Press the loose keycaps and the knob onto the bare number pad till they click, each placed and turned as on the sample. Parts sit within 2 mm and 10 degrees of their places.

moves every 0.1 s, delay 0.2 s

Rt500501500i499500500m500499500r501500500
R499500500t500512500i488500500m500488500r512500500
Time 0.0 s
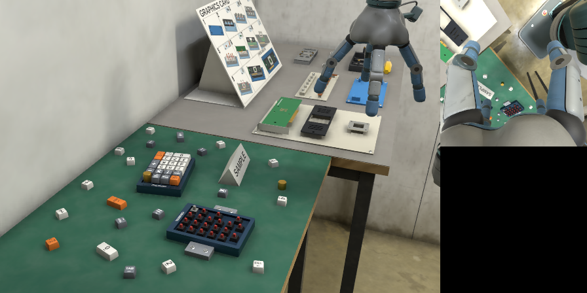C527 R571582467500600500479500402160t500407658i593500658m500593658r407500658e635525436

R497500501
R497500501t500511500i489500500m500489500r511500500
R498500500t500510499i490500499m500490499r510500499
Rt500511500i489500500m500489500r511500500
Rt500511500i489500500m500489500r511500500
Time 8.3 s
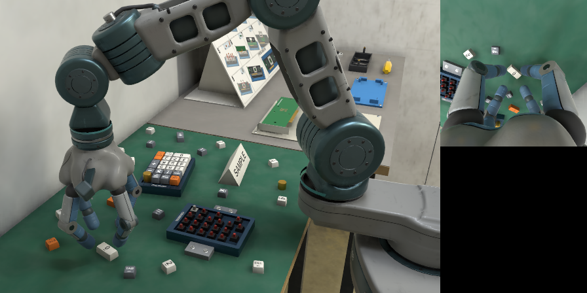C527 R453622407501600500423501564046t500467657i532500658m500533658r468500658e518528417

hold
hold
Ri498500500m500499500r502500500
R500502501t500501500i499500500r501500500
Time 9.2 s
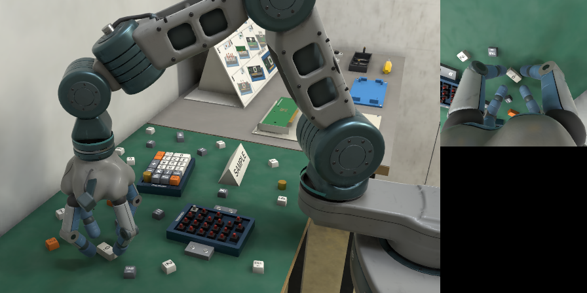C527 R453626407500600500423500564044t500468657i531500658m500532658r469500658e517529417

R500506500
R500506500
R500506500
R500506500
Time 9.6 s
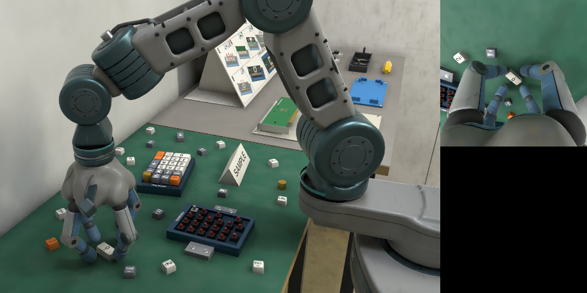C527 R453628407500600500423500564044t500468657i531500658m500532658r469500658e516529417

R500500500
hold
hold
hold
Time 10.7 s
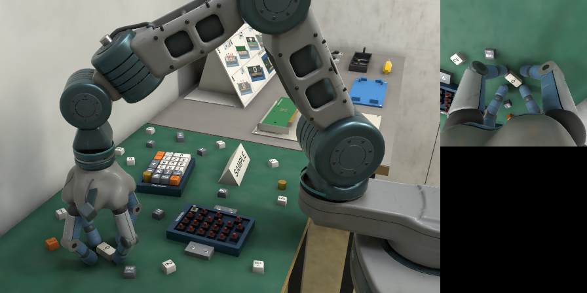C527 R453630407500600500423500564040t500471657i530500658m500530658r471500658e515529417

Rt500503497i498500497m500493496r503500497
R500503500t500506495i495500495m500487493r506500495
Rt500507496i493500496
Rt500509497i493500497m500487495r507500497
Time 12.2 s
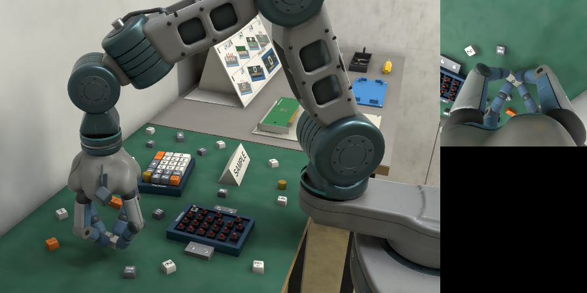C527 R456622407499600500414499551030t500476657i516500654m500525658r485500654e520527418

R548494506500457499500
R549498505501457499500
R550500506501458499500
R550501506500458499500
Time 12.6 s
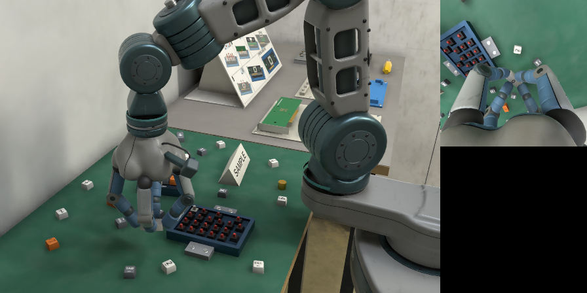C527 R475617410499600500400499494030t500476657i516500654m500525658r485500654e537522424

R547502505500457499500
R542503504500457499500
R535505503500461499500e524502522
R527508503500466499500e514500521
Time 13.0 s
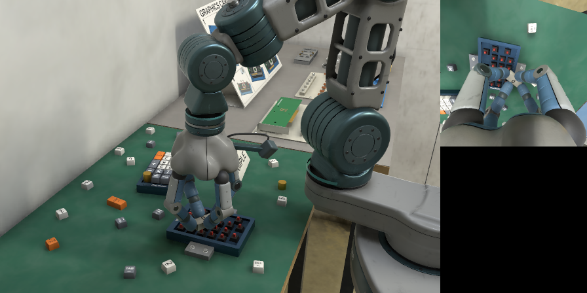C527 R495618412499600500424499435030t500476657i516500654m500525658r485500654e556521432

R518510503500474499500e504499514
R510510501500484499500e499499507
R504506500500492499500
Ri496500498m500487494r502500499
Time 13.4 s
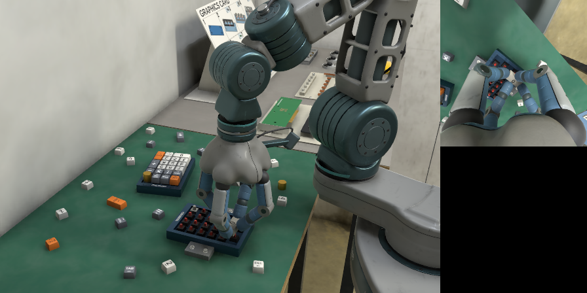C527 R506621413499600500460499408030t500476657i516500654m500525658r485500654e563522441

hold
hold
R499501500t500504498i498500499m500493497r501500499
R499503499t500501500i501500500m500500501r501500500
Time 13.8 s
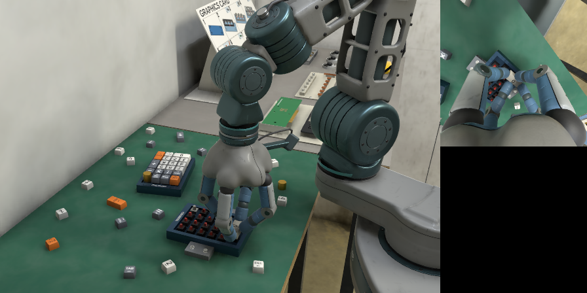C527 R506622413500600500464500407030t500476657i516500654m500525658r485500654e563521441

Rt500498500i502500500m500502500r498500500
Rt500496500i504500500m500504500r496500500
Rt500495500i505500500m500504499r495500500
hold
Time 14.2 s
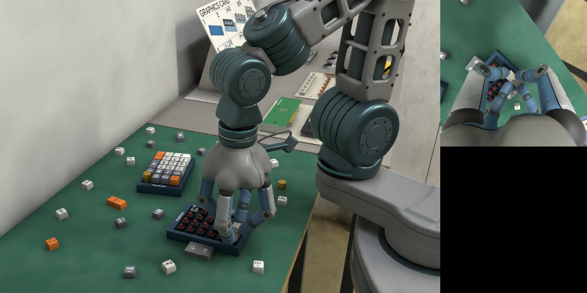C527 R506623413500600500464500407034t500474657i517500654m500527658r484500654e562521441

Rt500499500i507500502r492500502
Ri507500503r492500503
R500499500i507500503r492500503
R500497500i505500502r494500502
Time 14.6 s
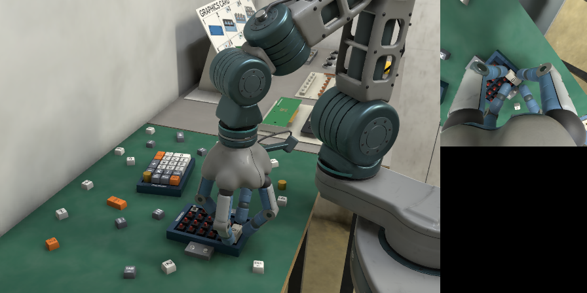C527 R506623413500600500464500407041t500470657i522500654m500530658r479500654e562521441

R500493500
R500491500t500506500i495500500m500494500r505500500
R500495500t500512500i489500500m500488500r511500500
R500501500t500512500i488500500m500488500r511500500
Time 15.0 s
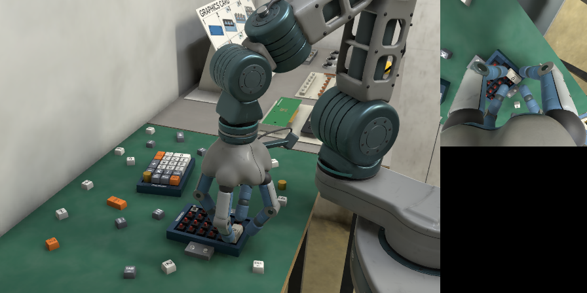C527 R506621413500600500464500407041t500471657i529500657m500530657r471500657e563521441

Rt500503500i498500500m500497500r502500500
R500501500t500504498i494500497m500493497r506500497
Rt500503500i497500500m500496500r504500500
Rt500503499i496500499m500495499r504500499
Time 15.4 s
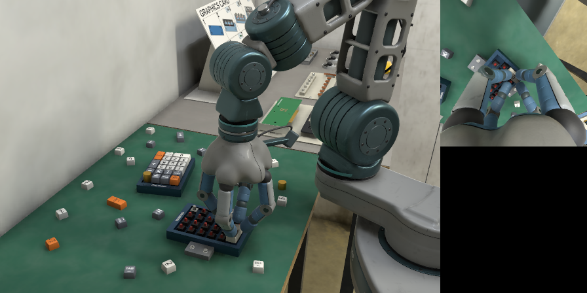C527 R506621413500600500464500407019t500482657i519500657m500520658r481500657e563521441

Rt500504499i493500498m500493498r506500498
R500501500t500500501i499500501m500499501r500500501
R500503500t500501500i498500500m500498499r502500500e497498503
R500504500t500504499i496500498m500495498r505500498
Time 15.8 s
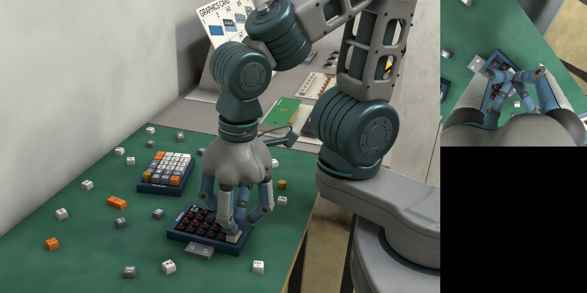C527 R506621413500600500464500407010t500485656i514500656m500514656r486500655e563521441

R501507501t500499500i502500501m500502501r499500501
R500510500t500498501
R500509499t500497502i503500502
R500508499500500500500t500497502
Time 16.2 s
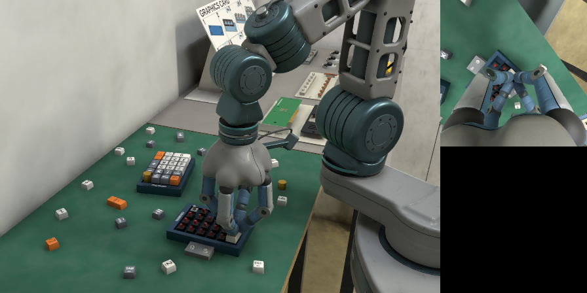C527 R506622413500600500464500407006t500487656i513500656m500512655r487500656e562521442

Rt500500501i495500498m500499500r505500498
Rt500503498i490500495m500494497r509500495
R500507500t500504498i490500495r510500495
R499500504t500498500i499500498m500500499r501500498
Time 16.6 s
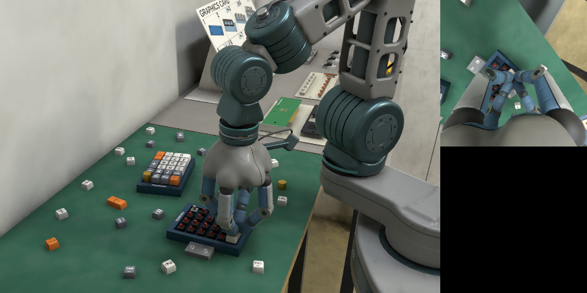C527 R506622413499600500464500407006t500487656i514500657m500512655r486500657e562521442

R497492510499499500500t500488502i512500501m500513502r488500501
R493486523499497500500t500481503i520500502m500521503r480500502
R490486536500496500500t500483502i519500502m500520503r481500502
R486492547500494500500
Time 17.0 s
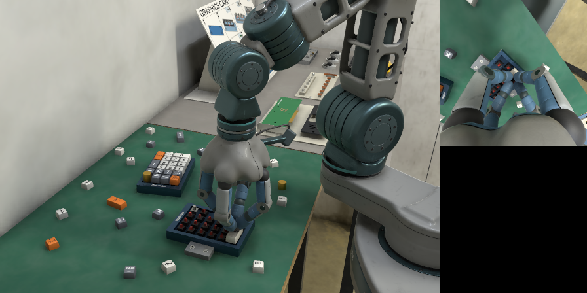C527 R505620416500600500465500406016t500481656i516500656m500516655r484500655e563521442

R484497553500493500500
R484499556501493500500m500502500
R483500557501493501500
R483500557501492501500
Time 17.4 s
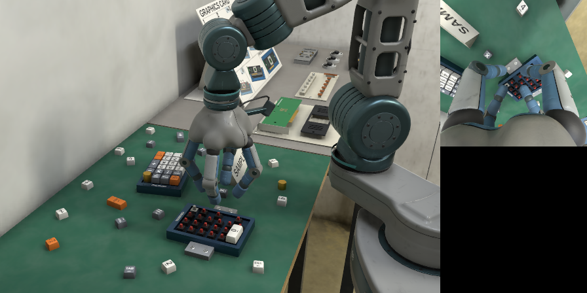C527 R499617437500600499474499403046t500468658i532500657m500532658r468500657e564521444

R483500557501492501500
R483501557501493501500
R483501557501493500500e480509522
R483500557501492500500
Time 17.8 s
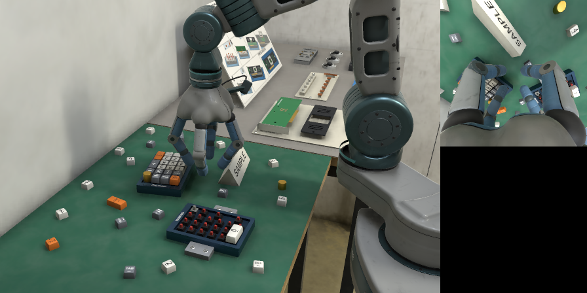C527 R492617462500600499485499401046t500467658i532500657m500533658r468500657e557522448

R483500557501492501500
R482500556501493501500
R483500556501493501500
R484501553501492501500
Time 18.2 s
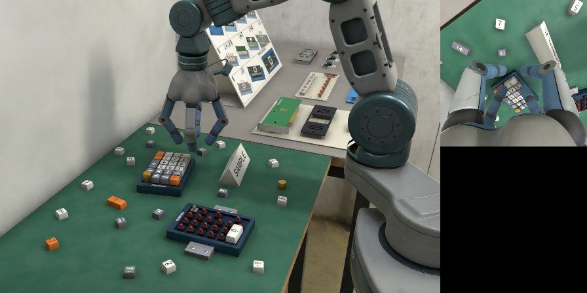C527 R485617487500600499497499400046t500467658i532500657m500533658r468500657e548527458

R484503548501492501500
R486507539501493501500
R490512529501495500500
R493513518501496500500
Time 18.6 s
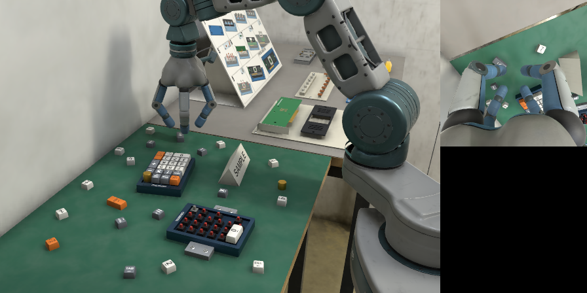C527 R478618509500600499508499400046t500467658i532500657m500533658r468500657e538535470

R495512509501497501500
R498507503
hold
R499500499
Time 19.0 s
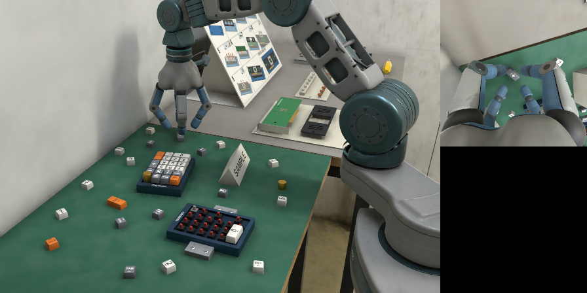C527 R476623516500600499513499401046t500467658i532500657m500533658r468500657e533541475

hold
hold
hold
R499511500
R499520500
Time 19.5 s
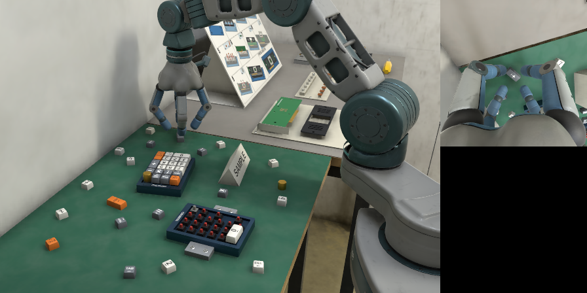C527 R476624516499600500514500401046t500467658i532500657m500533658r468500657e533541475

R499518500
R500508500
R500502500
hold
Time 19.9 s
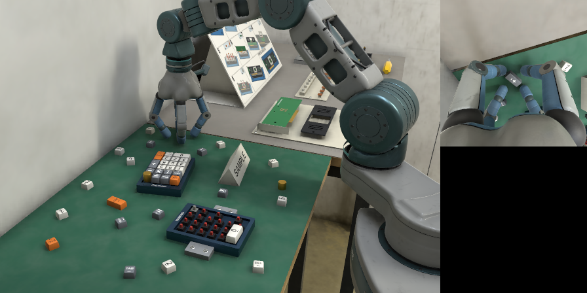C527 R475630516500600500514500401046t500467658i532500657m500533658r468500657e532542476

Rt500506500i495500500m500494500r505500500
Rt500512500i489500500m500488500r511500500
Rt500512500i489500500m500488500r511500500
Rt500512500i488500500m500488500r511500500
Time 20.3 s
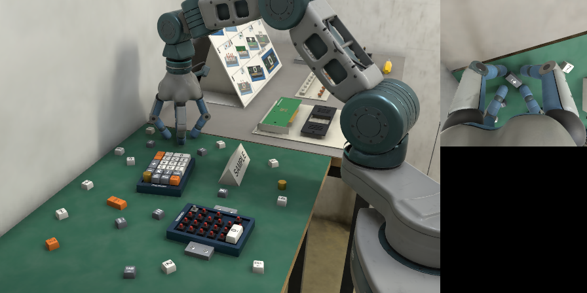C527 R475630516499600500514500401042t500470658i530500657m500531658r470500657e532543476

Rt500502498i499500499m500496498r500500499
Rt500504496i497500497m500492495r503500497
R500503499t500507495i495500496m500487493r506500496
Ri493500496m500487494r507500496
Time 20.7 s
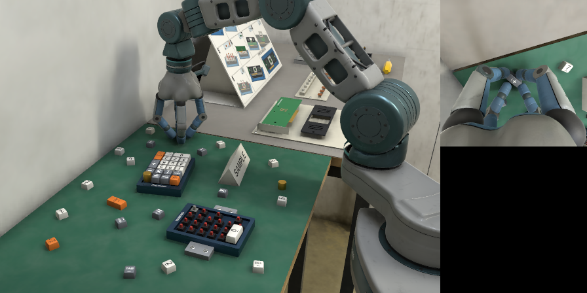C527 R475629516499600500514500401031t500476659i520500657m500526659r479500657e532542476

Rt500509496r506500497
Rt500509497m500487495
Rr502500499
Rt500508497
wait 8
R500492499500502500500
R501482495500506500500
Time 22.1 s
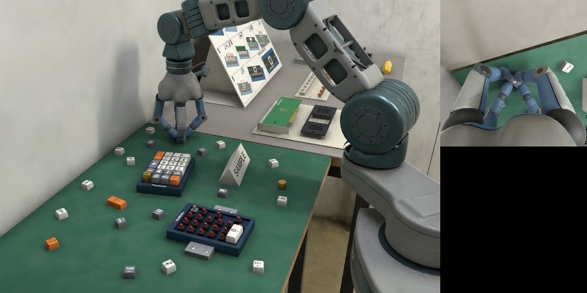C527 R475630516499600500514500401030t500476657i515500653m500525657r484500653e532542476

R504473485500513500500
R507471474500520499500
R510479460500527499500
R514489448500532500500
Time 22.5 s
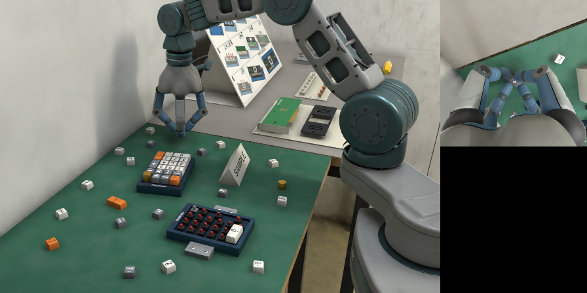C527 R476623513499600500503500400030t500476657i515500653m500525658r484500653e534539473

R516496443500534500500e525479471
R516499442499535499500
R516500443499535499500
R515500442499535500500
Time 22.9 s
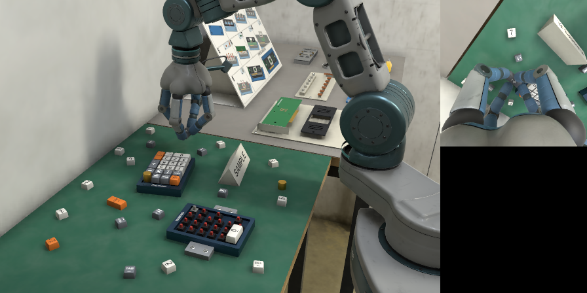C527 R481617496499600501466500406030t500476657i515500653m500525658r484500653e543529461

R516500442499535500500
R516500442498535499500m500486494r501500500
R515500442498535499500
R515500442499535499500
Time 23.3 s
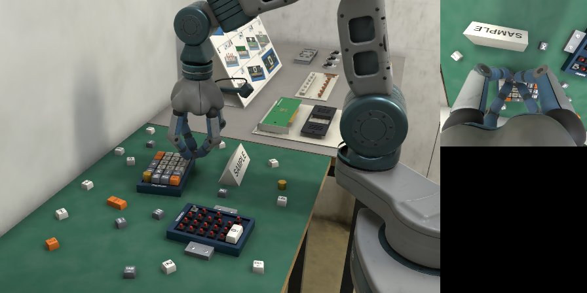C527 R488617471499600501423500436030t500476657i515500653m500525658r484500653e553523450

R514500445499535499500
R513501450499535500500
R511505459499532500500e507500494
R509508467499528499500e501500497
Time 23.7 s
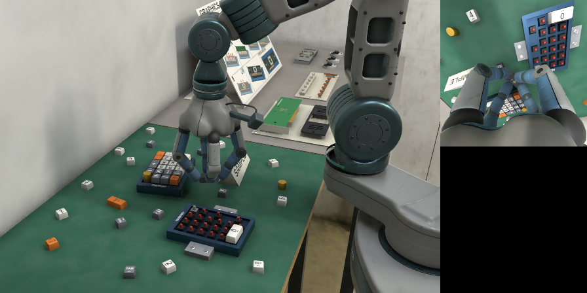C527 R495617446499600501401499483030t500476657i515500653m500525658r484500654e561521442

R505510478499521499500
R502510487499513500500
R501507495499506500500
hold
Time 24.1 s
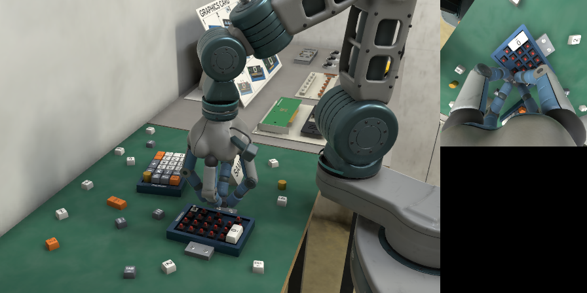C527 R499620430500600501404499528030t500476657i515500653m500525658r484500654e562521439

hold
hold
R500501501t500504499i499500500m500493497r501500500
R500503502t500499500i499500500m500500501r499500500
Rt500498500i502500500m500502500r498500500
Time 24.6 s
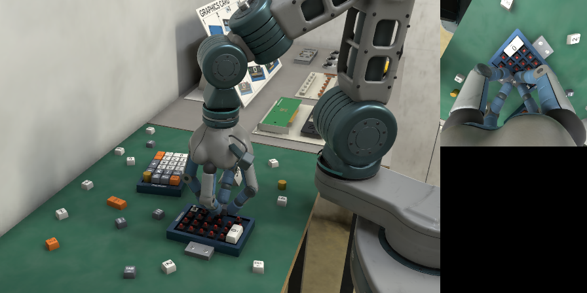C527 R499622428500600500407500536030t500476657i515500653m500525658r484500654e561521439

Rt500496500i505500500m500504500r495500500
Rt500496500m500504499r495500500
Ri504500500
Ri507500502r494500502
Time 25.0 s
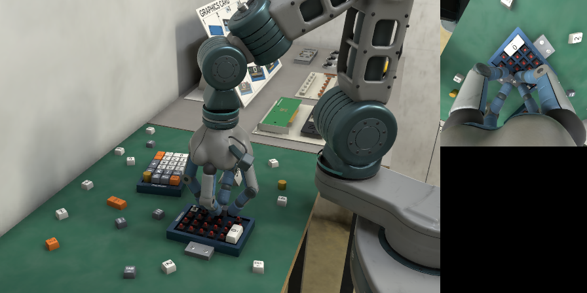C527 R499623429500600500407500536035t500474658i516500653m500527658r482500654e561521439

Ri508500503r493500503
R500499500i508500503r493500503
R500498500
R500494500i504500502m500499500r497500501
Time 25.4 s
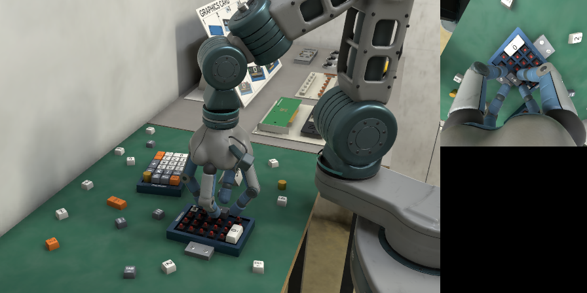C527 R499623429500600500407500536041t500471658i523500655m500530657r476500655e561521439

R499491500t500506500i497500501m500494500r504500501
Rt500513500i490500501m500488500r511500501
R500501500i489500500m500488500
Rt500506500i490500500m500490500r506500500
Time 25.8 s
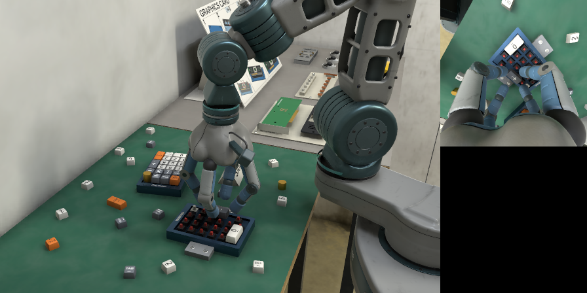C527 R499620429500600500407500536039t500471658i529500657m500529657r472500657e562521439

Rt500504500r505500500
Rt500503499i497500499m500497499r505500498
Rt500507497i494500496m500493496r510500496
Rt500501500i499500500m500499500r501500500
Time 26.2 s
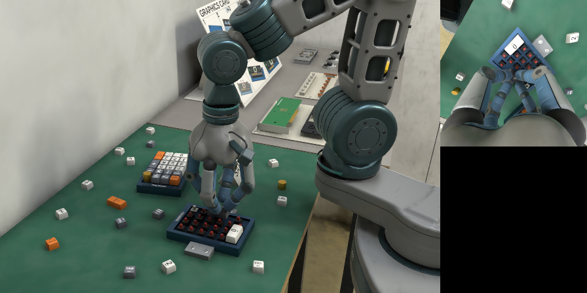C527 R499621429500600500407500536016t500483658i517500657m500517658r481500658e562521439

R499501500t500499501r499500501
R499502500i502500502
R500504500
R501507500
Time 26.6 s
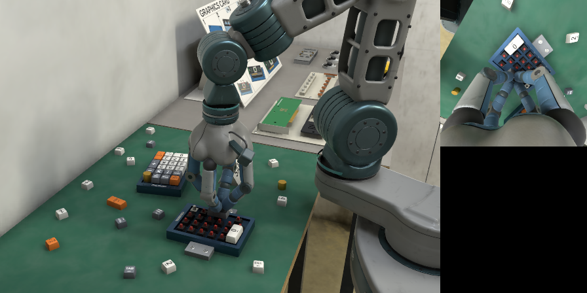C527 R499621429500600500407500536010t500486657i515500656m500515657r486500657e562521439

R501510500t500499500
R501511500
hold
hold
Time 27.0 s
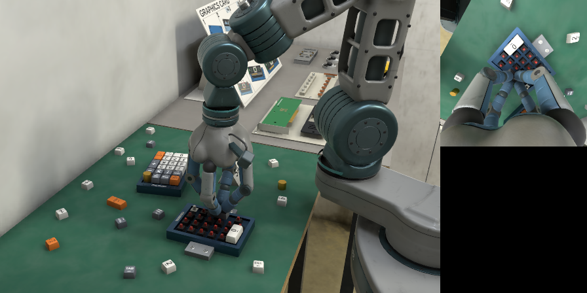C527 R499622428499600500407499536011t500485657i515500657m500516657r485500657e561521439

R497502501t500491501i507500500m500507501r493500500
R491495503500501499500t500478501i517500500m500520501r483500500
R479488507t500476500m500523500
R468486509500502500500t500488500m500513500
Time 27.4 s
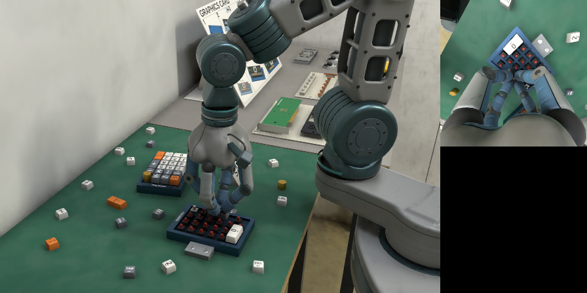C527 R498622429500600500407500536018t500481657i518500657m500518657r482500658e561521439

R457491512500502500500t500499500m500503500
R450497514500503500500t500504500m500498500
R448499515500503501500
R448500515501503501500t500502500e455511502
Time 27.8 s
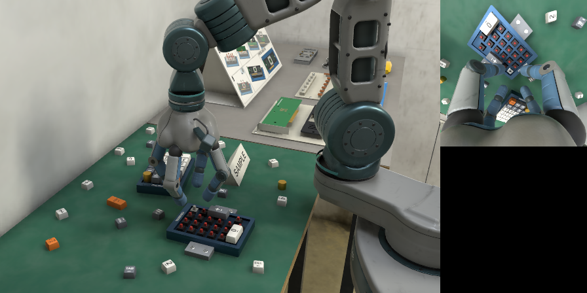C527 R483617433501600499408501539050t500465658i532500657m500534658r468500658e551521437

R451502513501502501500
R455504512500502501500
R463507510500503501500
R472511508
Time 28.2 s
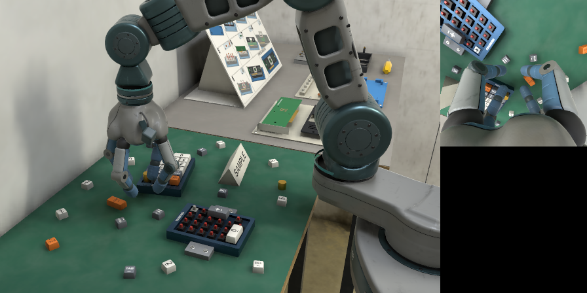C527 R461618439501600500410501543046t500467657i532500657m500533658r468500658e531526437

R482513504501502502500
R491512502
hold
hold
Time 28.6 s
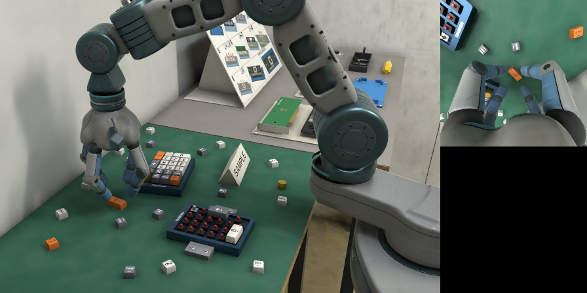C527 R451622442501600500411501545046t500468657i532500657m500533658r468500658e518531437

R500500500
hold
R500502500
R499511501500503500500
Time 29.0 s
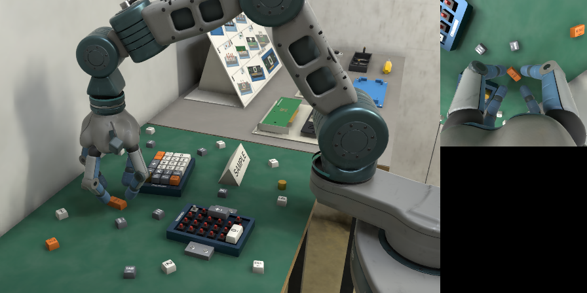C527 R450623442499600500411499546046t500468657i532500657m500533658r468500658e518532437

R499520501500506500500
R499518501
R500509500500502500500
hold
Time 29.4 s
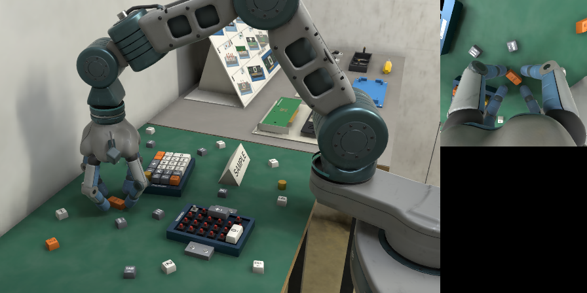C527 R450629443500600500414500550046t500468657i532500657m500533658r468500658e516533438

hold
Rt500506500i494500500m500494500r506500500
Rt500512500i488500500m500488500r512500500
Rt500512500m500488500r512500500
Rt500512500i488500500m500488500r512500500
